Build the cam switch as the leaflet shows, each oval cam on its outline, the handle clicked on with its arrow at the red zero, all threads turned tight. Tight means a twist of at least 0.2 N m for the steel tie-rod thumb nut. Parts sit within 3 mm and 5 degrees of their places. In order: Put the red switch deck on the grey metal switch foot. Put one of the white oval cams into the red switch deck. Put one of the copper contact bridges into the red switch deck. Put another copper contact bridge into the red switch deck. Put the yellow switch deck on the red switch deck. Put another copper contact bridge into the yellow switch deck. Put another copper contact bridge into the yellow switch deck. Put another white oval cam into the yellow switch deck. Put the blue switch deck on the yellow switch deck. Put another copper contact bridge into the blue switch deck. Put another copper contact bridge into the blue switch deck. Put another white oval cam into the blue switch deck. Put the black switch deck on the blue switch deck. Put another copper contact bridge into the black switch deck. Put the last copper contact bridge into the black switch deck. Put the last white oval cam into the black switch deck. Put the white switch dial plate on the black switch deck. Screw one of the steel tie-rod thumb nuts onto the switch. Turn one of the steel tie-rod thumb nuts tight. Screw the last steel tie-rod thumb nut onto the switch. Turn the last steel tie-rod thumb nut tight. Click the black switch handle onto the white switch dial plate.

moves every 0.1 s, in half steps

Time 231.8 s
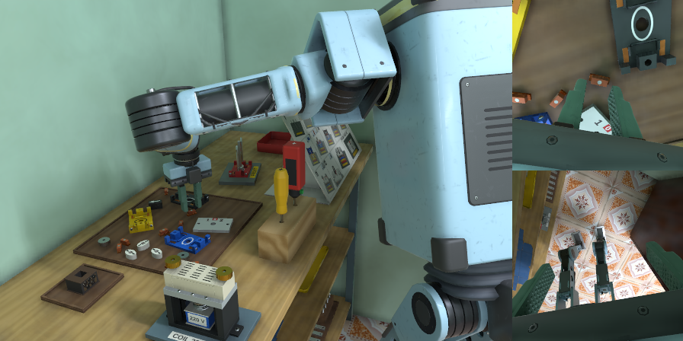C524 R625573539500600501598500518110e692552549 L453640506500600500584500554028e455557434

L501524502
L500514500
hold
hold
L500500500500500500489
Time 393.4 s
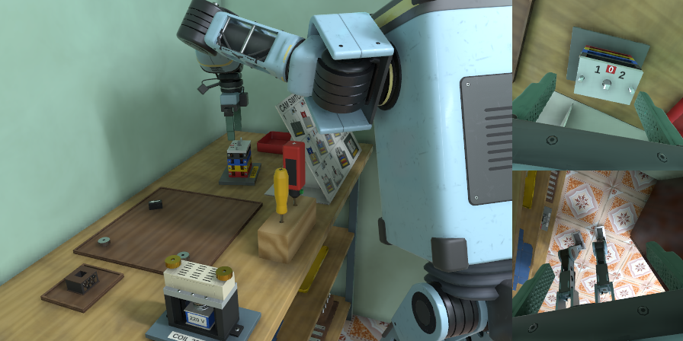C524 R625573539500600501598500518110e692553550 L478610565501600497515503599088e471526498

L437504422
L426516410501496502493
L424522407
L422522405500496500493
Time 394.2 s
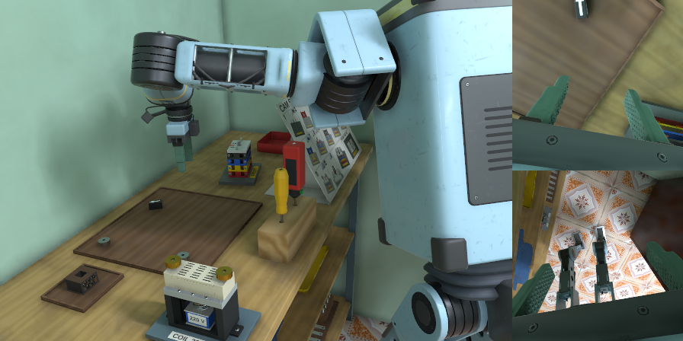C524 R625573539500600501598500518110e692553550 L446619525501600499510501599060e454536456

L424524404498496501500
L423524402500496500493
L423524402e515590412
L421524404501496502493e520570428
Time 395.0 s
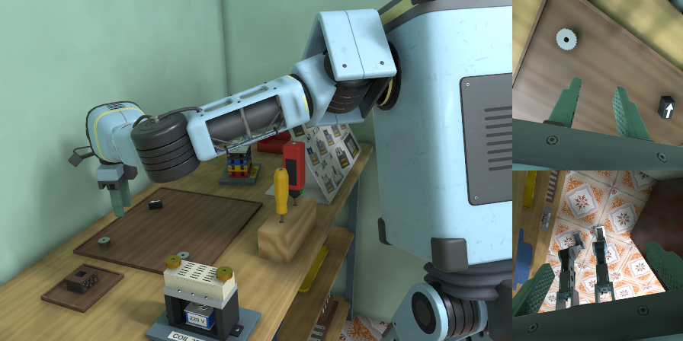C524 R625573539500600501598500518110e692553549 L413630484500600501506499600034e460566424

L437532422500498500500
L454532447499498503500
L475530474499498503500
L492522491
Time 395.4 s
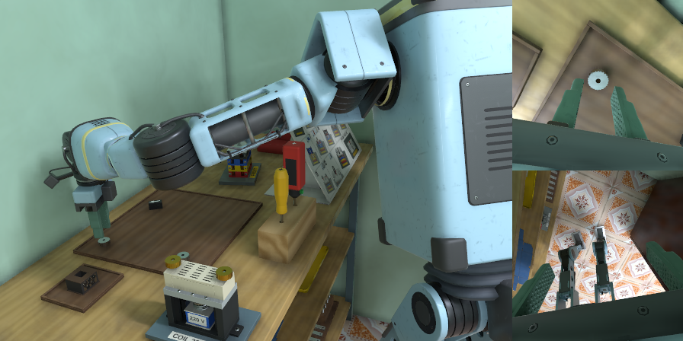C524 R625573539500600501598500518110e692553549 L405636474500600501504499600034e461568422

L499510498
hold
hold
L498506501
L497514502e495490506
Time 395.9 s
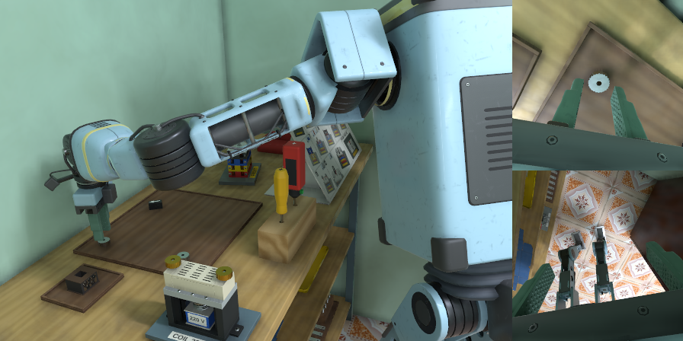C524 R625573539500600501598500518110e692553550 L405638474500600501504499600034e461569422

L497522502e496494508
L498524501
L500522500
L500516500
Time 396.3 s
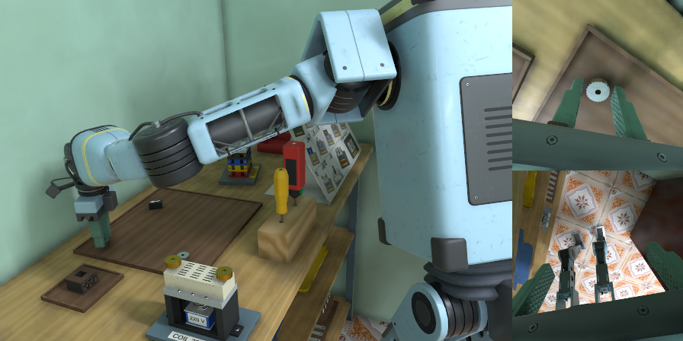C524 R625573539500600501598500518110e692553550 L405642474500600501504500600034e460568424

L500508500
hold
L500502500
L500502500498500501489
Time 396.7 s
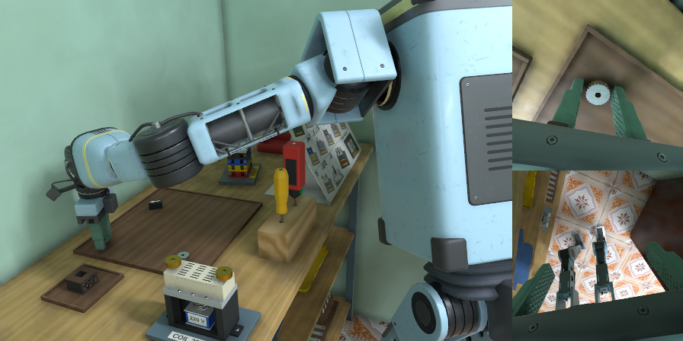C524 R625573539500600501598500518110e692553550 L405644474500600501504499600034e460569424

hold
hold
hold
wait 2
L501486502
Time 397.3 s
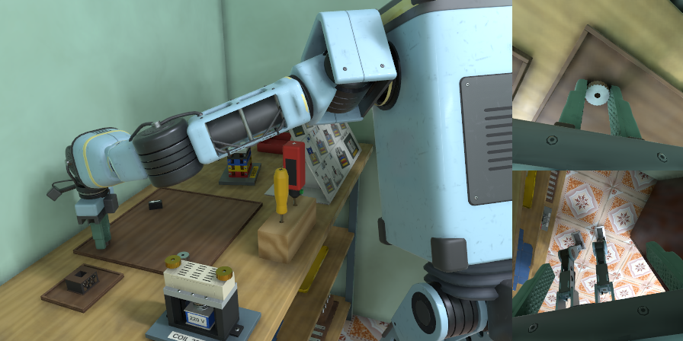C524 R625573539500600501598500518110e692553549 L405643474499600500504500600026e460568424

L501470502
L505454504
L511446512
L529448538500502500500
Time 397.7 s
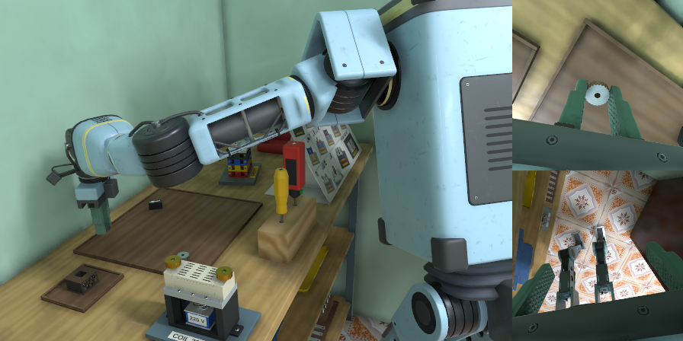C524 R625573539500600501598500518110e692553550 L406633476499600500505500600026e461567422

L547458565
L562468586500502500500
L569476596500502500500e480468538
L574480600e477454548
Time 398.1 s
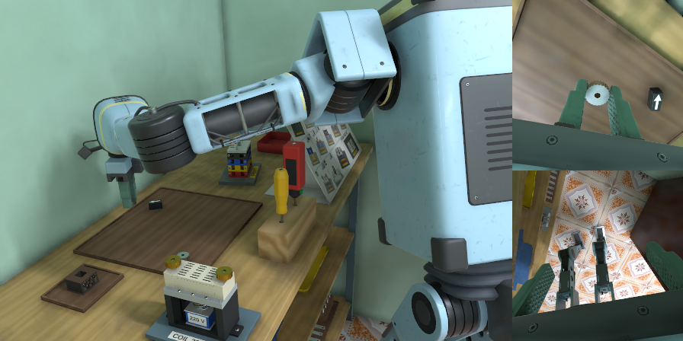C524 R625573539500600501598500518110e692553550 L420627495499600500506500600026e458563427

L575480601500502500500
L575480601502504499500
L576478603502504499500
L576478603
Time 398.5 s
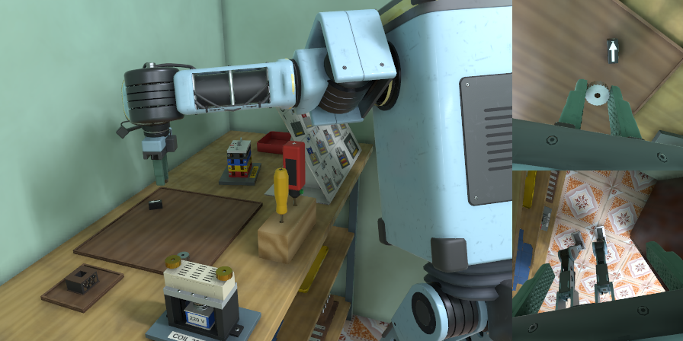C524 R625573539500600501598500518110e692553550 L436623517499600500508500600026e453548442

L575478601500502500500
L575480601500504500500
L576480603
L577480605502502499500e528462604
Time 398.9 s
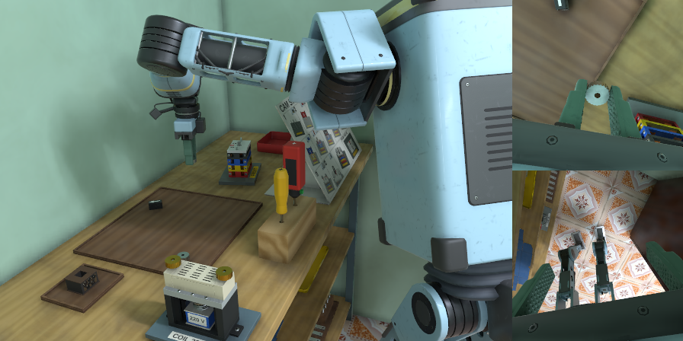C524 R625573539500600501598500518110e692553550 L452618538498600499510501599026e456531466

L576480603502502499500
L574480600502504499500
L574480600
L575480599500502500500
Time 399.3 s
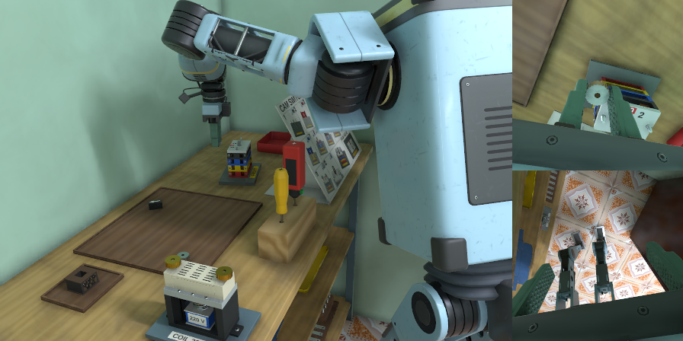C524 R625573539500600501598500518110e692553549 L468614560498600499512501599026e465526488

L574482597500502500500
L566490588500504500500
L556500573
L535512547
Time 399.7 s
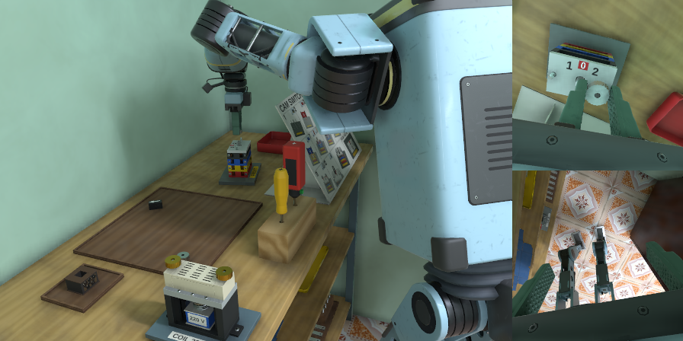C524 R625573539500600501598500518110e692553549 L482613578498600499514501599026e478527506

L516518523
L505514507
hold
hold
hold
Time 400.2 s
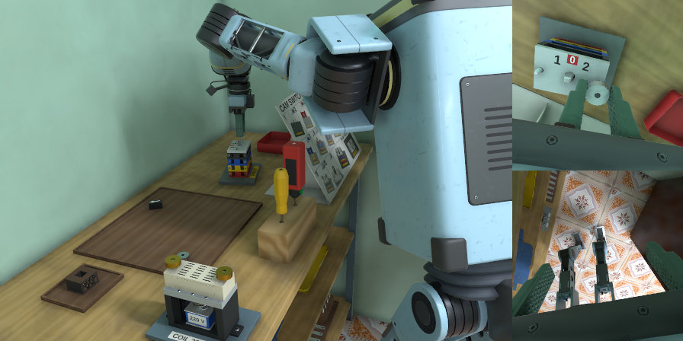C524 R625573539500600501598500518110e692553549 L483615579498600499514501599026e480529509

hold
L497502499
L497506499
L497508499
L500508500
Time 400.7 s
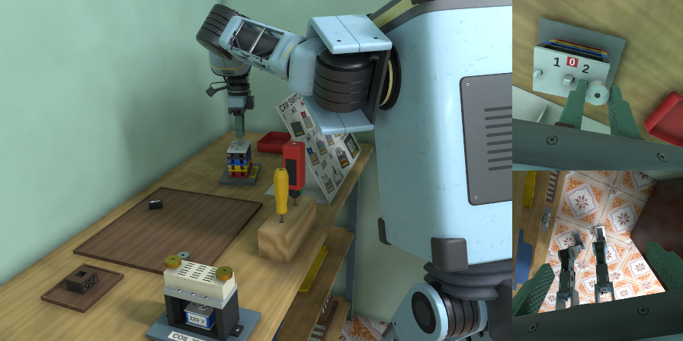C524 R625573539500600501598500518110e692553549 L482616579498600499514501599026e480530509

L500508500
L500510500
L500510500
L500508500
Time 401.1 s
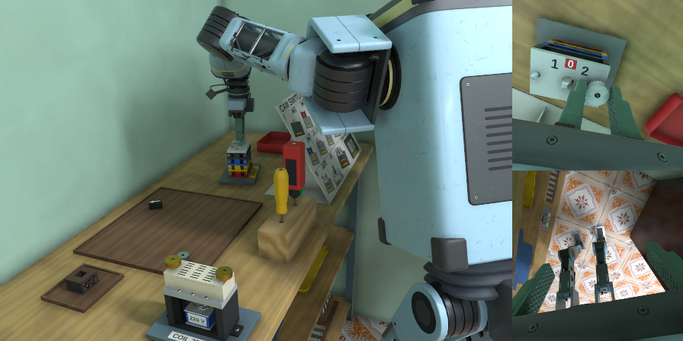C524 R625573539500600501598500518110e692553549 L483618579498600499514501599026e480531510

L500508500
L500506500
hold
L500500500
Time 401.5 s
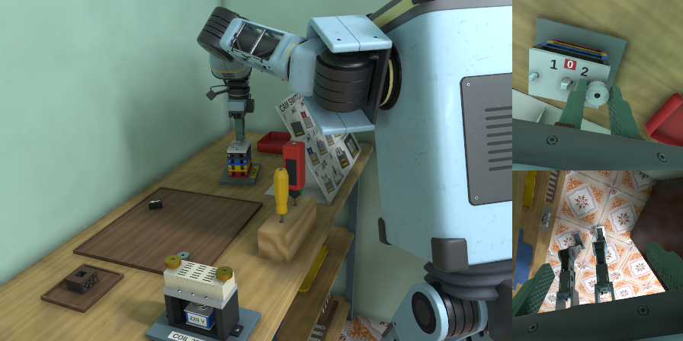C524 R625573539500600501598500518110e692553549 L483618579498600499514501599026e481532510

hold
hold
hold
hold
L500500500500544500500
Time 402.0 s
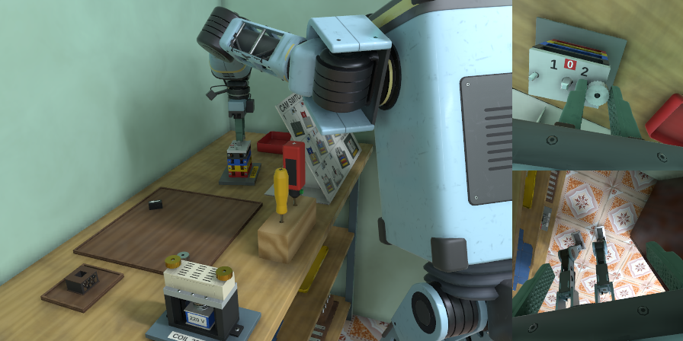C524 R625573539500600501598500518110e692553549 L483618579498600499517501598026e481531510

L500502500499590498500
L500502500497606499500
L499502498497608499500
L499502498497606499500
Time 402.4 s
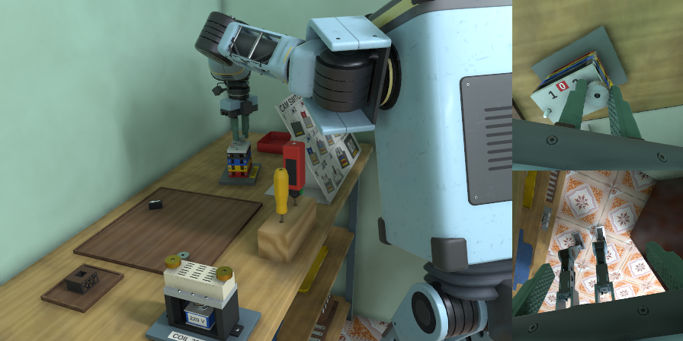C524 R625573539500600501598500518110e692553549 L483619580499600500582501557026e479534509

L499502498497608499500
L499502498498606501500
L498502497498608501500
L496502498497608499500
